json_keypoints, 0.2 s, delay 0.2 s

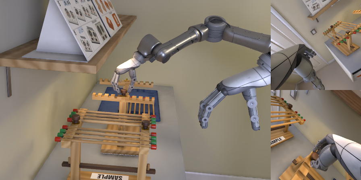R 829 -201 310, -1 -1 -100, 97 23 -1, 31, tips 15 28 134, 25 74 136, 6 74 135, -11 71 132. L 519 431 461, 0 0 -100, -100 0 0, 104, tips 9 10 133, 25 -112 135, 6 -113 135, -11 -113 131. Base. Camera 717 1145 755, 4 -95 -31, -100 -7 6
{"right": {"points": [830.0, -200.4, 429.5, 804.8, -207.3, 309.7, 853.9, -195.6, 309.3], "thumb": [14.8, 27.6, 134.0], "index": [25.1, 74.2, 135.6], "middle": [5.8, 74.5, 135.3], "ring": [-11.3, 71.2, 131.7]}, "left": {"points": [519.7, 431.1, 580.6, 457.6, 430.8, 460.7, 581.3, 430.9, 460.4], "thumb": [8.8, 9.9, 133.1], "index": [24.9, -112.5, 134.8], "middle": [6.5, -112.6, 135.3], "ring": [-11.4, -113.3, 131.3]}, "base": [0.0, 0.0, 0.000]}

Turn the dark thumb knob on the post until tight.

{"right": {"points": [830.8, -201.4, 429.6, 813.9, -222.0, 309.8, 847.2, -182.5, 309.5], "thumb": [15.2, 27.2, 134.1], "index": [25.0, 74.1, 135.6], "middle": [6.8, 74.5, 135.3], "ring": [-11.2, 75.5, 131.7]}, "left": {"points": [519.6, 431.0, 580.6, 457.5, 430.9, 460.7, 581.2, 430.9, 460.4]}}
